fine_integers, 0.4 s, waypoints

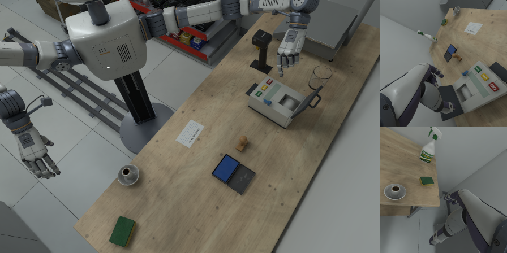R 533 -325 244, 0 0 -100, 100 0 0, 96, tips 15 -12 123, 21 106 124, 4 106 125, -13 107 122, -28 104 102. L 557 582 261, 30 15 -94, -43 90 1, 51, tips 15 -2 125, 15 -92 126, 6 -44 74, -10 -40 66, -22 -39 59. Base. Camera 1048 24 1008, -48 14 -87, 40 91 -8
53318,-32515,24359,-22213,-22209,-15,9600,1494,-1202,12307,2111,10564,12424,395,10632,12533,-1255,10668,12163,-2814,10436,10223,55650,58249,26091,-6203,27322,1181,5091,1538,-175,12467,1530,-9178,12565,627,-4354,7385,-970,-4023,6578,-2154,-3931,5923,0,0,0

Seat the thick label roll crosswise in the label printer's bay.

53380,-32497,24361,-22216,-22207,0,9600,1492,-1200,12307,2113,10562,12425,393,10631,12533,-1256,10666,12164,-2815,10434,10224,55051,58115,26988,-6194,27361,1147,5122,1467,-106,12465,1473,-9226,12564,629,-4390,7316,-974,-4015,6561,-2138,-3889,5937,-18,-9,4
